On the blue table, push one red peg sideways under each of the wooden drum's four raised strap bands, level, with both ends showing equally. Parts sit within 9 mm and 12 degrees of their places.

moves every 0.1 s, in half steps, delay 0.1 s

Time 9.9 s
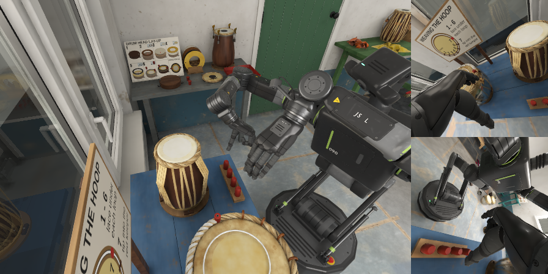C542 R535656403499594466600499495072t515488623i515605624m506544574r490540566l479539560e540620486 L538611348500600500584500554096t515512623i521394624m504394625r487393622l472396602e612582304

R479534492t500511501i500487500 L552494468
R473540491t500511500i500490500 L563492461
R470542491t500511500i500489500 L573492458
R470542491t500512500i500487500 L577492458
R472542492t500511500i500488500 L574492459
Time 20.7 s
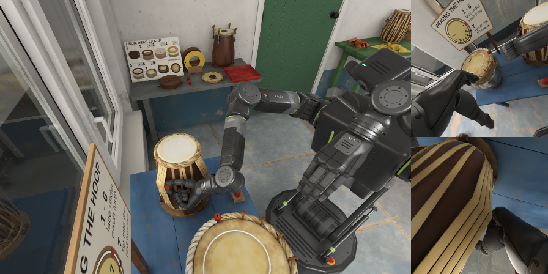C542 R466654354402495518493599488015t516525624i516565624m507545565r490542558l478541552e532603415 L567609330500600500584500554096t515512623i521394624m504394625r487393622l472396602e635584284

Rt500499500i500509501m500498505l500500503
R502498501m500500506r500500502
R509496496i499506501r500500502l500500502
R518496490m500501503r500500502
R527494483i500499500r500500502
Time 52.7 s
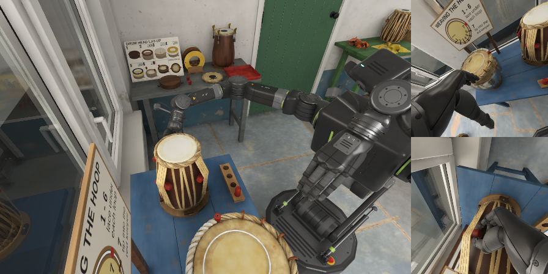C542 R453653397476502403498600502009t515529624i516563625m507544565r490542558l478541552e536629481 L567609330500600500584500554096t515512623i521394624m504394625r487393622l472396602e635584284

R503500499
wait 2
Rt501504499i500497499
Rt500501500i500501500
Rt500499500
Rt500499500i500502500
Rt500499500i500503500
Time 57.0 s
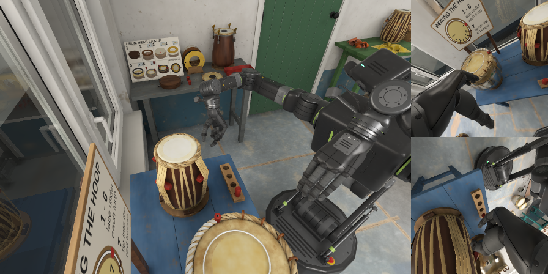C542 R501654411463548421572569508020t515522624i515571625m506543574r490540566l478539559e552628500 L567609330500600500584500554096t515512623i521394624m504394625r487393622l472396602e635584284

R565522439515514464500
R564528433515512464500
R560530429515512464500
R556532427515512464500
R552536426515512464500e454492437
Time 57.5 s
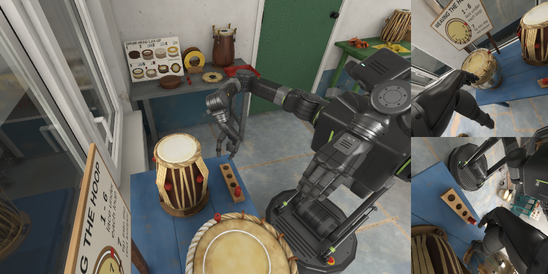C542 R517661396472568432590543506020t515522624i515571625m506543574r490540566l478539559e543626491 L567609330500600500584500554096t515512623i521394624m504394625r487393622l472396602e635584284

R543536430513510463500e457498436
R537536436512510465500e461504437
R528538447511510467500
R520532459510510471500
R512526477507510476500
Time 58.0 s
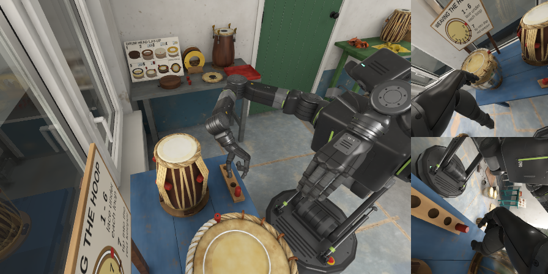C542 R527672379489581443599513500020t515522624i515571625m506543574r490540566l478539559e533626476 L567609330500600500584500554096t515512623i521394624m504394625r487393622l472396602e635584284

R507518488506508483500
R503508495503504490500
hold
hold
hold
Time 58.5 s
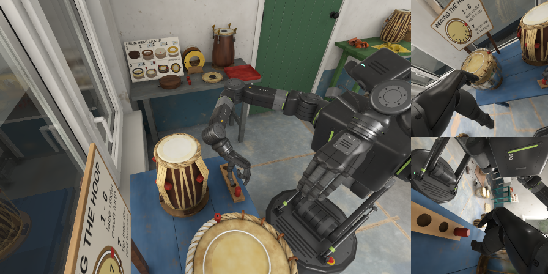C542 R529676376497585447600500495020t515522624i515571625m506543574r490540566l478539559e531628471 L567609330500600500584500554096t515512623i521394624m504394625r487393622l472396602e635584284

R503510499
R502524501
R502534501
R502532501
R503528499
R503524499
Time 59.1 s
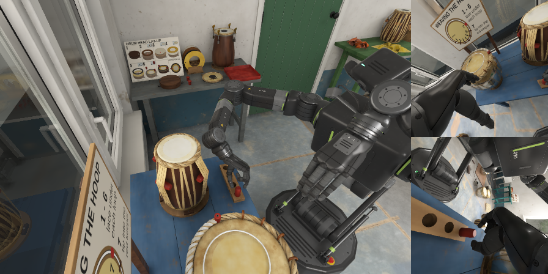C542 R529682376497585447600500495020t515522624i515571625m506543574r490540566l478539559e531631471 L567609330500600500584500554096t515512623i521394624m504394625r487393622l472396602e635584284

R503514499
hold
hold
Rt500503500i500498500
Rt500505500i500496500
Rt500505500i500496500
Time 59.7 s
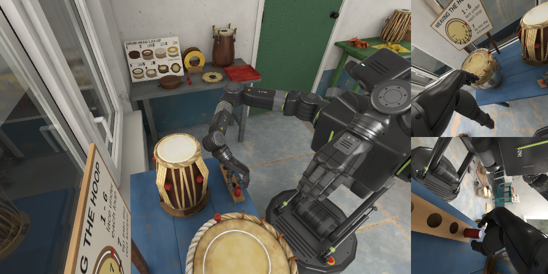C542 R529686376497585447600500495020t515522624i515571625m506543574r490540566l478539559e530632471 L567609330500600500584500554096t515512623i521394624m504394625r487393622l472396602e635584284

Rt500504500i500495500
Rt500504500i500495500
Rt500504500i500495500
Rt500504500i500495500
Rt500501500i500498500
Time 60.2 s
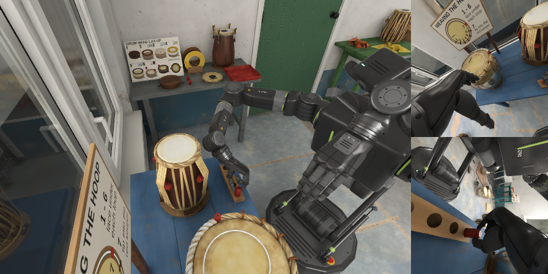C542 R529686376497585447600500495010t515529624i515565626m506543574r490540566l478539559e530632471 L567609330500600500584500554096t515512623i521394624m504394625r487393622l472396602e635584284

Rt501505498i501494498m500500499r500500499l501500499
Rt501506498m500500497r500500497l501500497
R503496499t501508498i501493498
R503482499m500500497r500500497l500500497
R501468498m500500497r500500497
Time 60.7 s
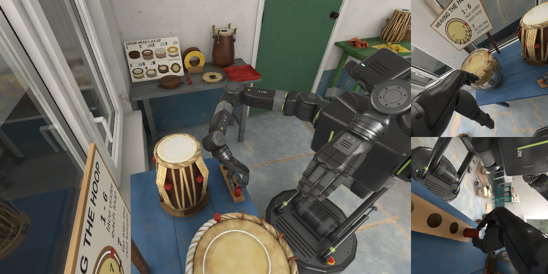C542 R529686376497585447600500495009t515530624i515563625m506543572r491540564l479539558e530632471 L567609330500600500584500554096t515512623i521394624m504394625r487393622l472396602e635584284

R497458498498500503500i501493498m500500497l500501498
R492456498497500510500i501492498m500500497r499501497l501501498
R483460494495500516500t500508498m500500497
R476468493495502520500l500501498
R472476492499504525500m500501498r500501499
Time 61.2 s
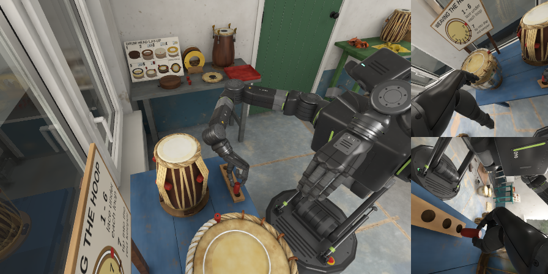C542 R527677376492583445600506495008t515530624i515563625m506543567r490541559l479540554e531629472 L567609330500600500584500554096t515512623i521394624m504394625r487393622l472396602e635584284

R474478493503504530500
R478476498507506535500e501468498
R484474504510510537500m500500499r500501499
R488472509514512539500
R490472513514512539500
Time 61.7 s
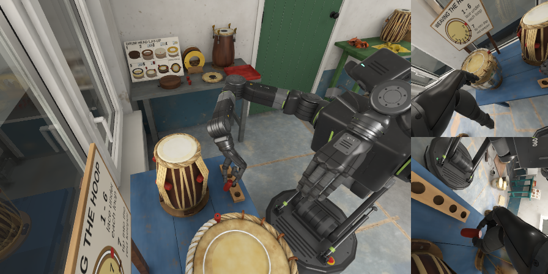C542 R519672375469580449595531491009t515530624i515563625m506544565r490542558l479541553e531623472 L567609330500600500584500554096t515512623i521394624m504394625r487393622l472396602e635584284

R491472515512512538500
R491470518512512538500
R493470519514512539500
R494472517515510537500
R495474516513510536500
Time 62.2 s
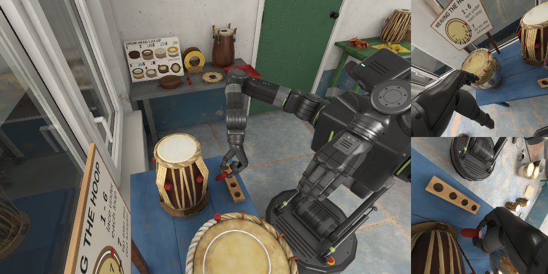C542 R515665379442571461580559488009t515530624i515563625m506544564r490542557l479541552e533616473 L567609330500600500584500554096t515512623i521394624m504394625r487393622l472396602e635584284

R493474515511510535500
R493474515511510535500
R493476515511510532500
R494478513512510531500
R495480511510510530500e497480482
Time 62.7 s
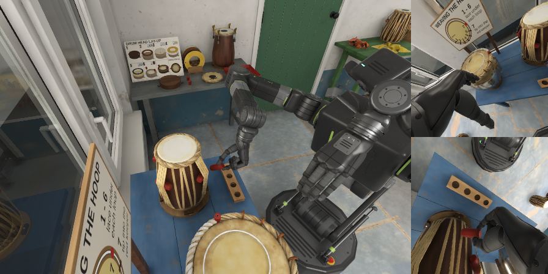C542 R512658384418551475555583489009t515530624i515563625m506544564r490542557l479541552e533612471 L567609330500600500584500554096t515512623i521394624m504394625r487393622l472396602e635584284

R494480510510510530500e496480479
R492484509510508530500e496482479
R492486509511508528500
R490488508509508527500
R490486508509508527500
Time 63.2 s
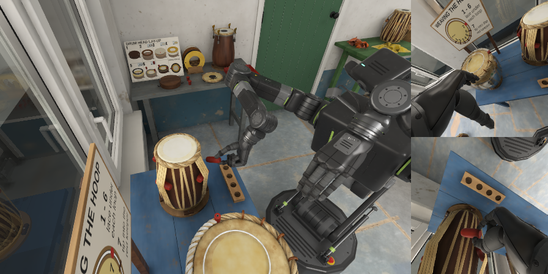C542 R509654387406531485532594494009t515530624i515563625m506544564r490542557l479541552e532607466 L567609330500600500584500554096t515512623i521394624m504394625r487393622l472396602e635584284

R490490508509508527500
R490492505509508527500
R490496505509508524500
R490498505508506521500
R491498506506506518500
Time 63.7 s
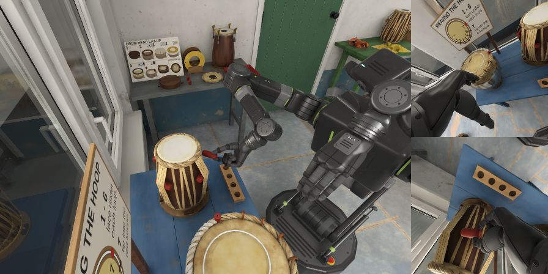C542 R506651389401510494510599500009t515530624i515563625m506544564r490542557l479541552e530606460 L567609330500600500584500554096t515512623i521394624m504394625r487393622l472396602e635584284

R495498504503504511500
hold
hold
hold
R495498504
R487498511
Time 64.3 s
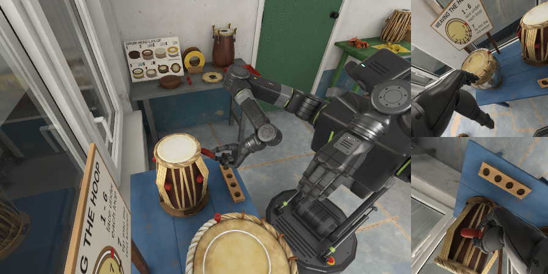C542 R504651390400502497502600503009t515530624i515563625m506544564r490542557l479541552e530606457 L567609330500600500584500554096t515512623i521394624m504394625r487393622l472396602e635584284

R482498515
R482498515e506498520
R480496514
R477496514
R477498514
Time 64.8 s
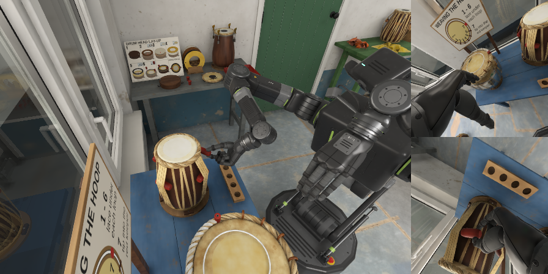C542 R500651393400502497502600503009t515530624i515563625m506544564r490542557l479541552e531606462 L567609330500600500584500554096t515512623i521394624m504394625r487393622l472396602e635584284

R476498516
R477498514
R477498514
R481500512
R488502509
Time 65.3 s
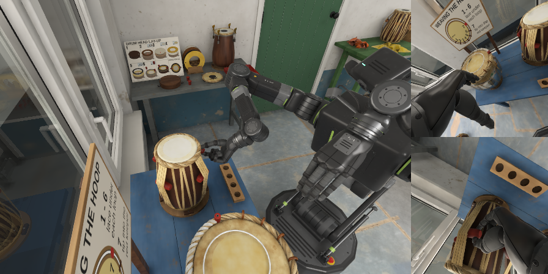C542 R493651397400502497502600503009t515530624i515563625m506544564r490542557l479541552e532609468 L567609330500600500584500554096t515512623i521394624m504394625r487393622l472396602e635584284

R494504506
R496506502
R499506502
R502506501
R502504501t502508498
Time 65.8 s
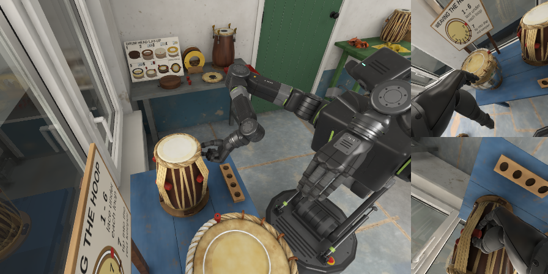C542 R491652398400502497502600503009t515530624i515563625m506544564r490542557l479541552e532610469 L567609330500600500584500554096t515512623i521394624m504394625r487393622l472396602e635584284

R502502501
hold
Ri500495499
hold
Rt500505499i500497499
Rt499500500i500500499
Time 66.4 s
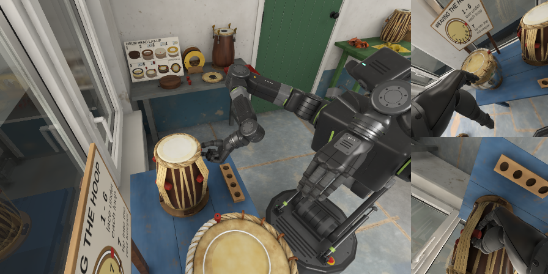C542 R491653398400502497502600503009t515529624i515562625m506544564r490542557l479541552e532611469 L567609330500600500584500554096t515512623i521394624m504394625r487393622l472396602e635584284

Rt500499500i500501500
Rt500499500i500502500
Rt501499499i500503500
Rt501498500i500503500
Rt501495500i500506501m500499503r500499502l500499502
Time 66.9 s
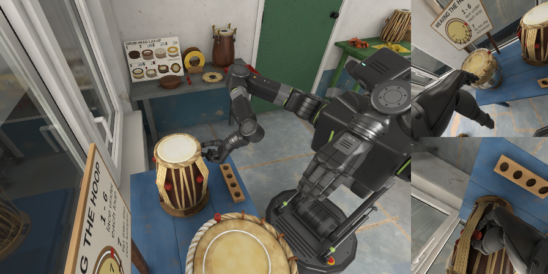C542 R491653398400502497502600503014t515525624i515565625m506544564r490542557l479541552e532611470 L567609330500600500584500554096t515512623i521394624m504394625r487393622l472396602e635584284

Rm500499505r500497503
Rt500498500i500504500m500500506r500499506l500499505
Rm500500506r500500505
Rm500500505l501500504
Rt500501500m500500502r500500502
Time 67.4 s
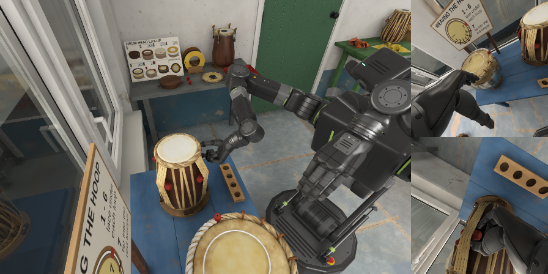C542 R491653398400502497502600503021t515521624i515571625m506543572r490540564l478539558e532611470 L567609330500600500584500554096t515512623i521394624m504394625r487393622l472396602e635584284

R508496498m500500502r500500502
R517496492
R527494486
R533494485
R536492482e495484474
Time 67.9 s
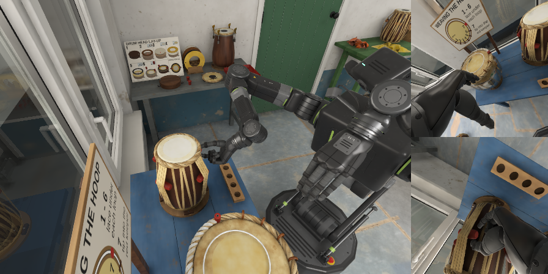C542 R493653397400502497502600503020t516522624i515571625m506543574r490541566l479540559e532610468 L567609330500600500584500554096t515512623i521394624m504394625r487393622l472396602e635584284

R540490480
R544488478
R543488479
R533492485
R517494492
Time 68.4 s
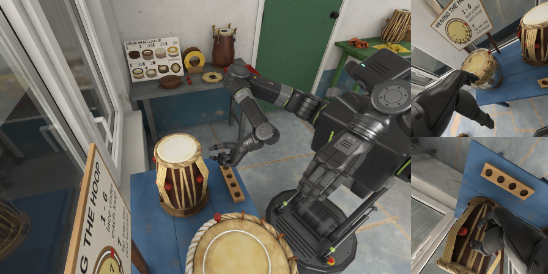C542 R504651392400502496502600503020t516522624i515571625m506543574r490541566l479540559e530607460 L567609330500600500584500554096t515512623i521394624m504394625r487393622l472396602e635584284

hold
R503498499
hold
R504496500t499497500i499503500
R516490505t499491500i499509500
R528482508t500488500i500513500
R542476512t500490500
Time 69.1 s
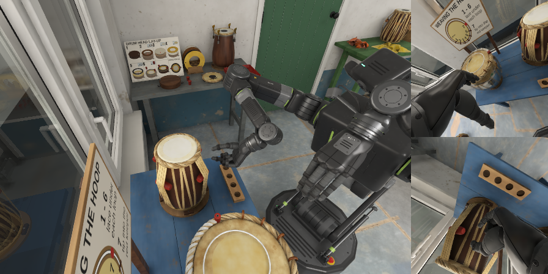C542 R506650392400502497502600503025t515519625i515575625m506543574r490541566l479540559e530606458 L567609330500600500584500554096t515512623i521394624m504394625r487393622l472396602e635584284

R549474511
R547476512i500501500e506480490
R537478508e507476492
R522486506e504486498
R511494502
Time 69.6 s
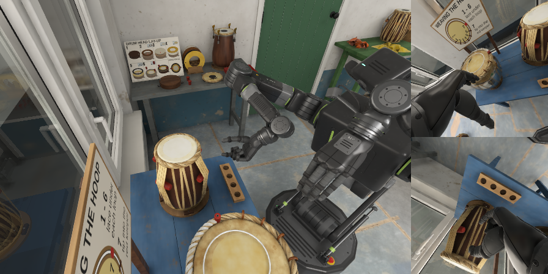C542 R516645394400502496502600503040t515509625i515584625m506543574r490541566l479540559e531602458 L567609330500600500584500554096t515512623i521394624m504394625r487393622l472396602e635584284

hold
hold
hold
hold
hold
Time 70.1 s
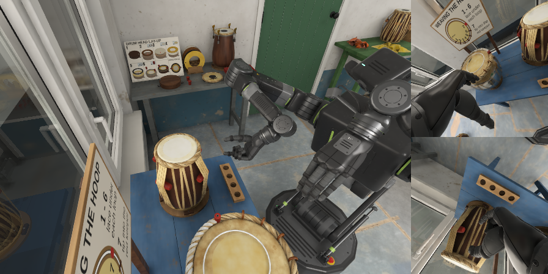C542 R517645394400502497502600503040t515509625i515584625m506543574r490541566l479540559e531601457 L567609330500600500584500554096t515512623i521394624m504394625r487393622l472396602e635584284

hold
hold
hold
hold
hold
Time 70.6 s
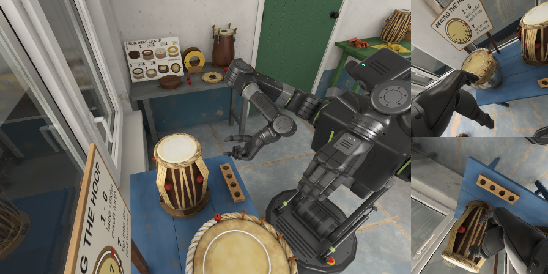C542 R517645394400502497502600503040t515509625i515584625m506543574r490541566l479540559e531601457 L567609330500600500584500554096t515512623i521394624m504394625r487393622l472396602e635584284

done
